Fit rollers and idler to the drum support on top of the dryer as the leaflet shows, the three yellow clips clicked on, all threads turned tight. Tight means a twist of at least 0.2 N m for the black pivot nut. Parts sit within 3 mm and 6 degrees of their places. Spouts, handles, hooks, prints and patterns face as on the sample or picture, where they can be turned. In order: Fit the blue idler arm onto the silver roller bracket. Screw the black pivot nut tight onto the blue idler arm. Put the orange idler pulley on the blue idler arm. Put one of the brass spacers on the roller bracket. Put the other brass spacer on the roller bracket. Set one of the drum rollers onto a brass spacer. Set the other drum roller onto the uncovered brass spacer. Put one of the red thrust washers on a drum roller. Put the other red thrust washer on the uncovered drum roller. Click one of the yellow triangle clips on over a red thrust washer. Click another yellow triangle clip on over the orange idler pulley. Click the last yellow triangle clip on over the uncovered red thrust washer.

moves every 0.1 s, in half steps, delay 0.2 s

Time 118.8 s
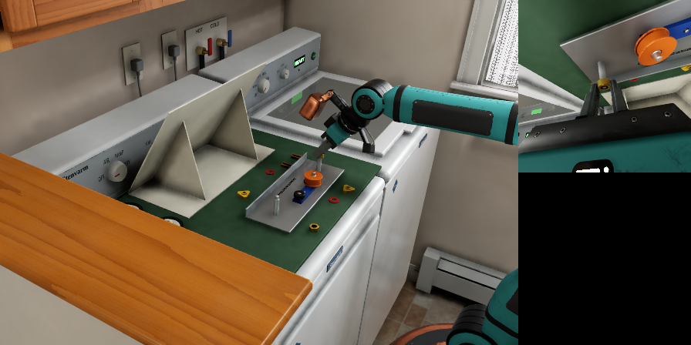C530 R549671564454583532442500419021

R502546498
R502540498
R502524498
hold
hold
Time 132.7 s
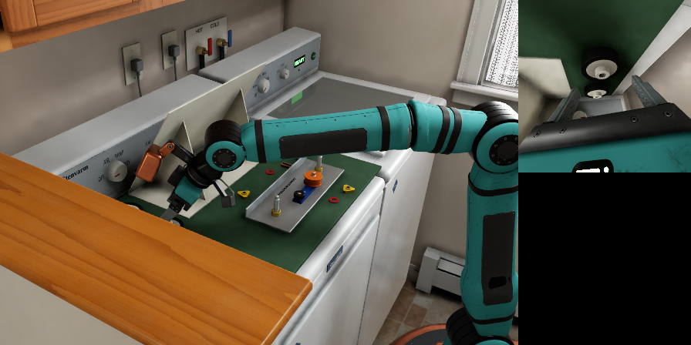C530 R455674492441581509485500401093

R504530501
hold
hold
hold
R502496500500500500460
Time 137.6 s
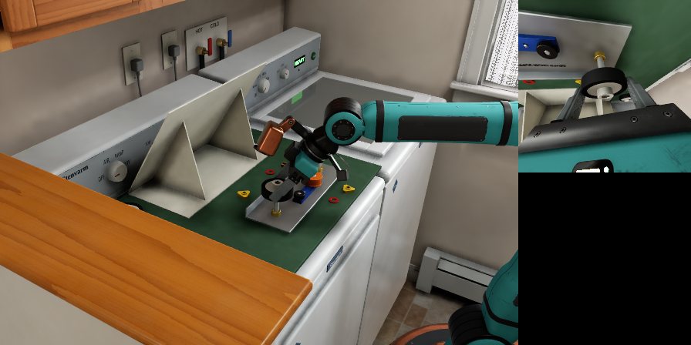C530 R517666509442581509485500401074

R502514498
R502514498
R502516498
R502514500
R502510500
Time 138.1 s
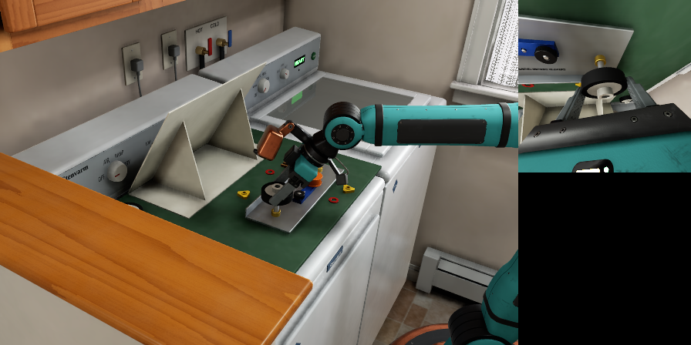C530 R517668509442581509485500401074

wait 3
R502498498
hold
hold
R502512498
R502528500
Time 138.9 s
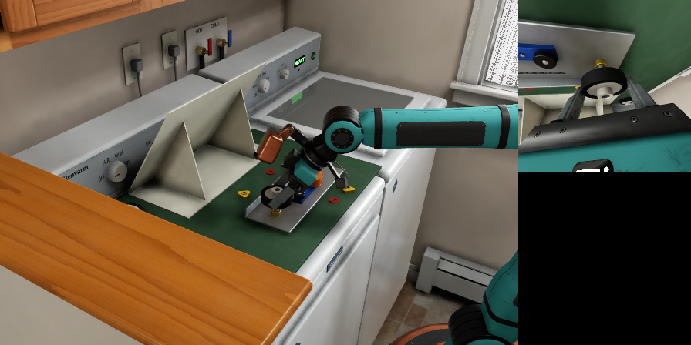C530 R517670509442581509485500401074

R502540500
R502540500
R502528498
R502516498
hold
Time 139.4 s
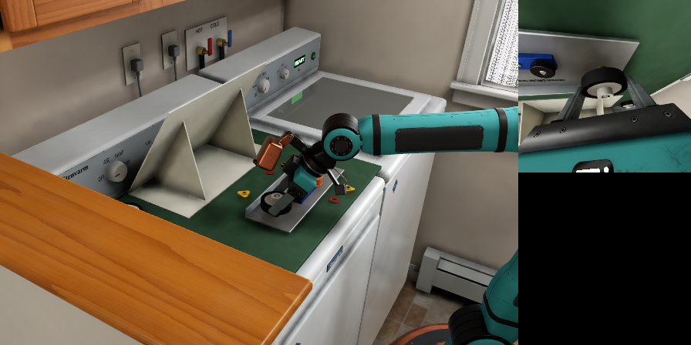C530 R517676509442581509485500401074

hold
hold
R502498500500500500513
hold
hold
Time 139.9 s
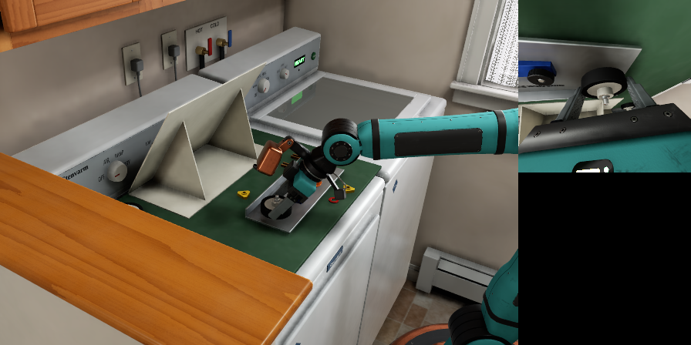C530 R517678509442581509485500401074

hold
R500490498
R498474498
R487460494500502502500
R470454488499506504500
R441462479501512506506
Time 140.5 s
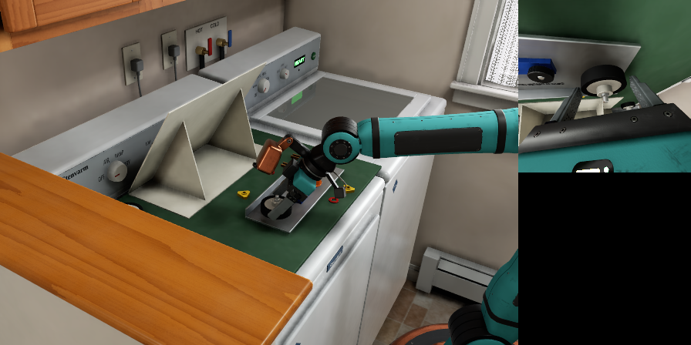C530 R517676509442581509485500401087

R410476472503518509500
R382488465502524511500
R365496460502526511500
R357500460502528511500
R354500462504528509500
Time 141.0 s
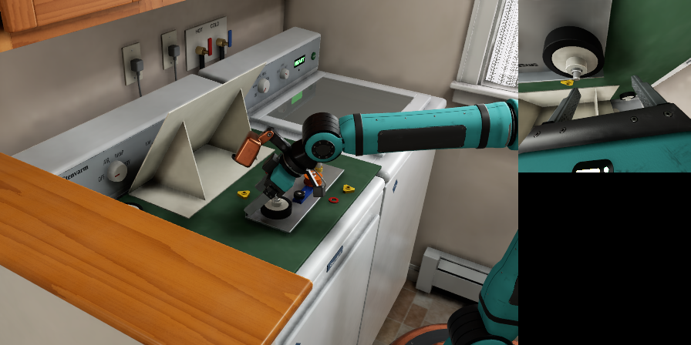C530 R502671505440578516475500403093

R353500470503528507500
R352498476503530507500
R352496486501530504500
R352492496500530500500
R355488506498528498500
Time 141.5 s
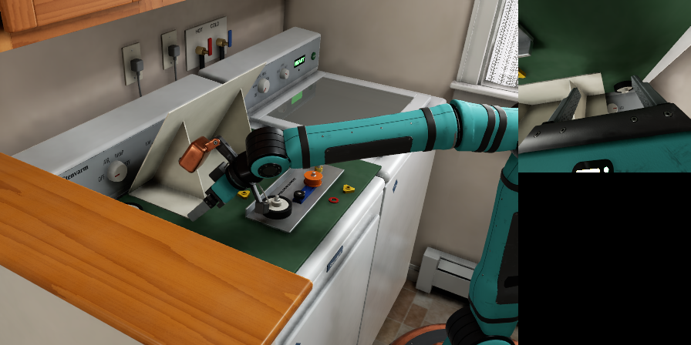C530 R473671499441575529456500410093

R354484519497528495500
R363484528495526495500
R372486536495524493500
R394494534495520493500
R424506527495514495500
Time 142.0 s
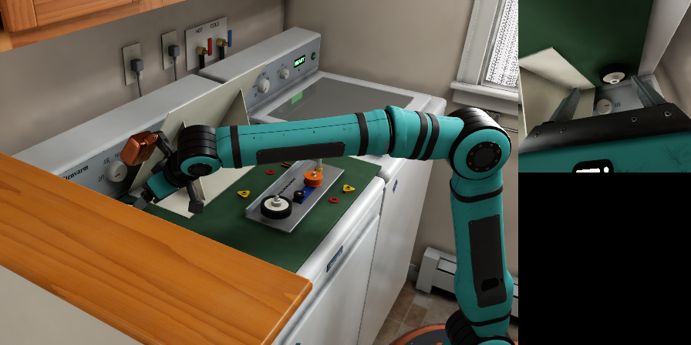C530 R444669501449577538440500420093

R454512518496510497500
R478508510
hold
hold
hold
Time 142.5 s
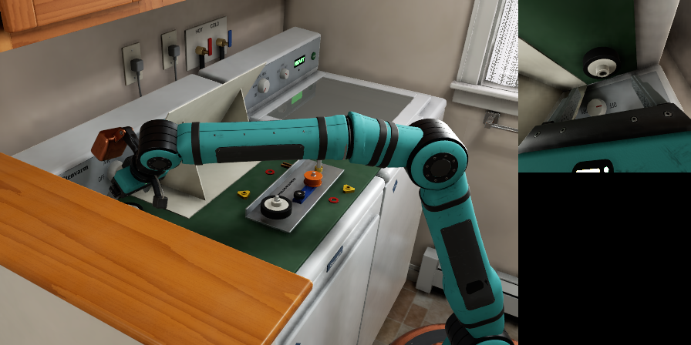C530 R431670505455580540433500426093

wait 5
R504496501
hold
hold
R501508504
R497524508
R494544509
R495556507
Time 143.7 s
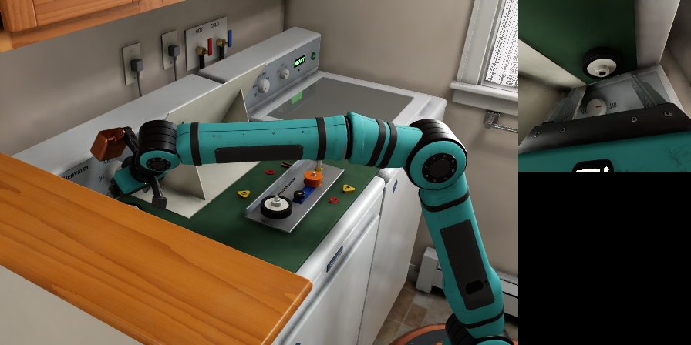C530 R431671505455580540433500426093

R499554504
R502546502
R504528503
hold
hold
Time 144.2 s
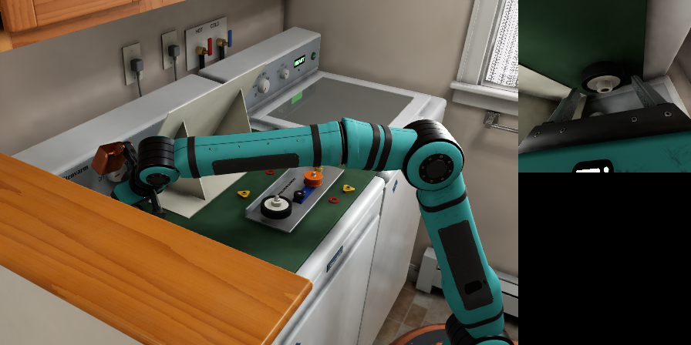C530 R430681506455580540433500426093

R502498500
R502496500500500500460
R502496500500500500460
R502496500500500500460
R502496500500500500460
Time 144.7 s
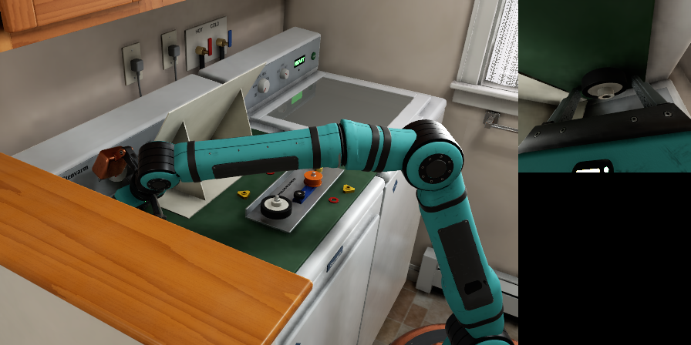C530 R430683506455580540433500426082

R502496500500500500490
R504496501500500500490
R504496501500500500490
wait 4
R506480499
R515464497502500502500
R545454490507500507500
R578454482512502514500
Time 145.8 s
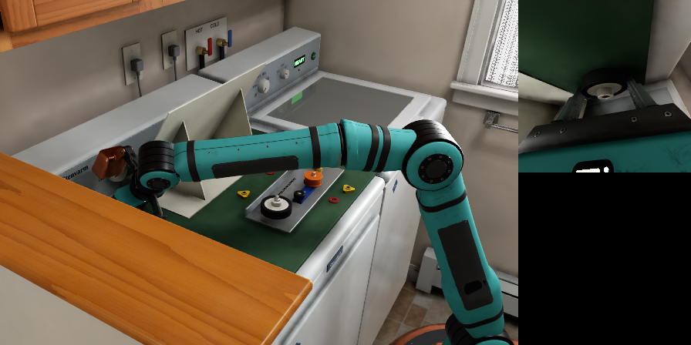C530 R430682506456580540433500426074

R611464479515502517500
R632474479515504519500
R642484489515504517500
R646486502514504515500
R645484516512506510500
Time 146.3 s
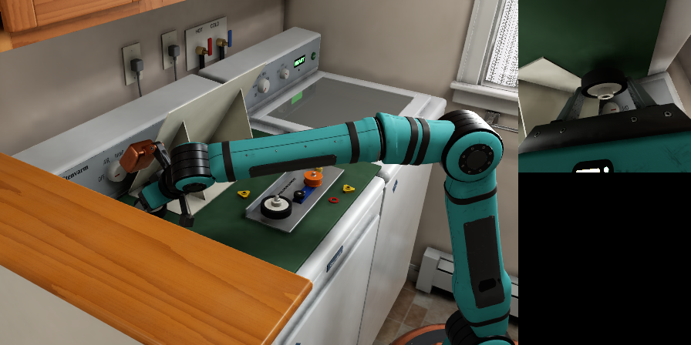C530 R447675503449572547432500427074

R645480530509506508500
R643478544505506505500
R638476557502506502500
R634474567
R631474572498504498500
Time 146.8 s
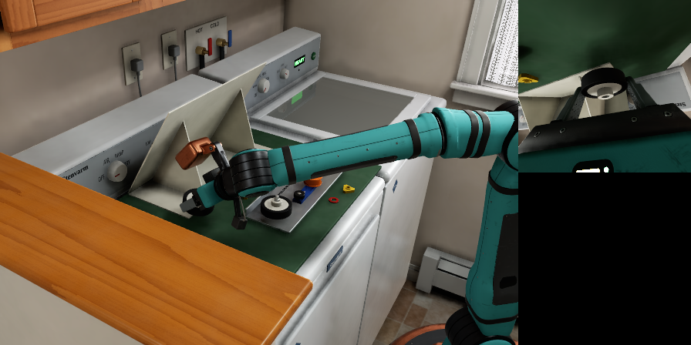C530 R475672508446565554430500429074

R628474580497506495500
R625476583495506495500
R623476587493506493500
R620478591493506493500
R620478593493506493500
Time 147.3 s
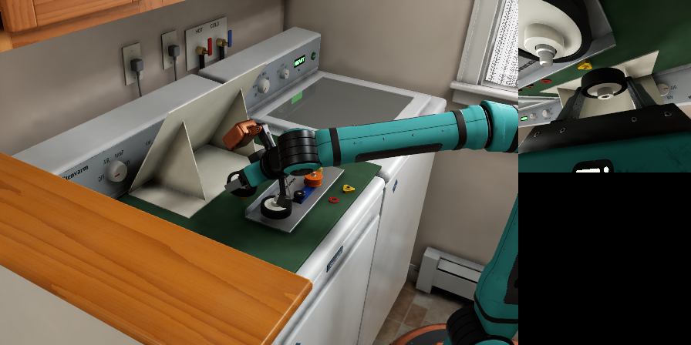C530 R500668522449567554428500431074

R617480594493504493500
R617480594491504492500
R615482594492504490500
R615484596490506490500
R613484597490506490500
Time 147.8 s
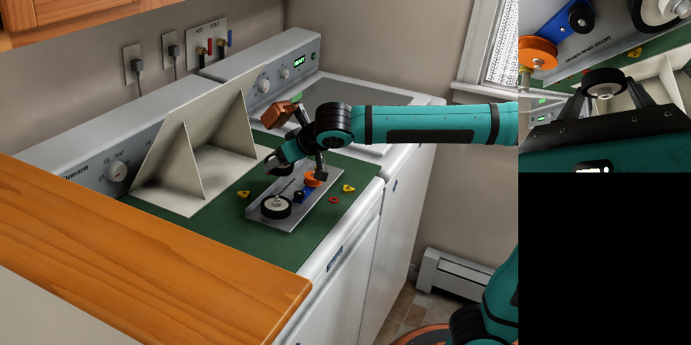C530 R522664541454572551426500433074

R609490595490506490500
R604494590491506492500
R585506572493504493500
R561516554495504495500
R537516531
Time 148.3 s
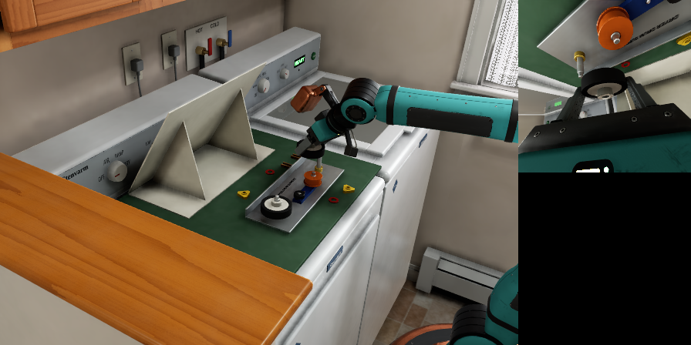C530 R543663559460578547423499436074

hold
hold
hold
hold
hold
